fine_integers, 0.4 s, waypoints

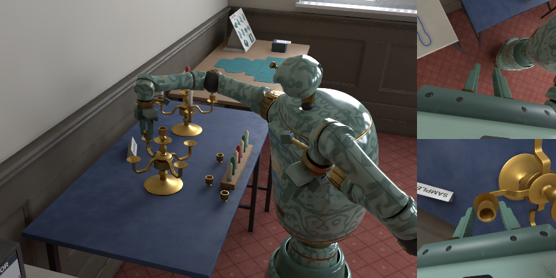R 541 -473 175, 0 1 -100, -33 94 1, 48. L 335 351 383, 14 -41 -90, -94 -34 1, 26. Base. Camera 813 1160 985, -28 -85 -45, -96 29 3
54092,-47326,17530,5255,-30958,-191,4822,33461,35148,38264,23204,-16277,5194,2594,0,0,0

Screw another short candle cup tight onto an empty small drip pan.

53873,-47396,20057,5321,-30950,-227,4822,33416,35143,38287,23204,-16280,5200,2594,-6,-3,-6
